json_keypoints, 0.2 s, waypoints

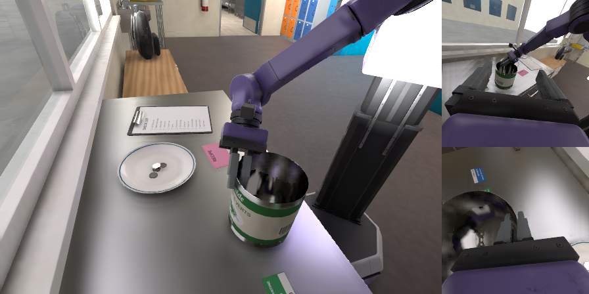R 610 -341 905, 69 23 -68, 45 -88 16, 13. L 541 46 1115, 2 -100 -7, -100 -2 5, 94. Camera 932 -225 1257, -72 -35 -60, -47 88 5
{"right": {"points": [526.6, -368.8, 986.5, 602.5, -326.1, 902.2, 617.5, -355.5, 907.5]}, "left": {"points": [539.0, 166.0, 1123.4, 484.3, 45.0, 1118.0, 598.1, 47.5, 1112.0]}}

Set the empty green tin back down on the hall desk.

{"right": {"points": [526.1, -366.7, 978.8, 604.6, -329.5, 895.4, 613.6, -347.1, 898.5]}, "left": {"points": [538.4, 166.2, 1123.6, 483.6, 45.3, 1118.3, 597.5, 47.7, 1112.3]}}
